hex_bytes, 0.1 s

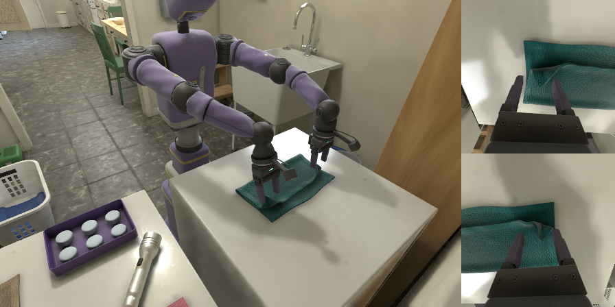R 118 518 514, 19 95 -23, -78 0 -63, 48. L 300 518 666, 5 100 -7, -78 0 -63, 48. Camera 570, 1 59 80, 100 -2 0

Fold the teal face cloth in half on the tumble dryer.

7F27FA70F80981B8054CD7C680471981984F8004AB
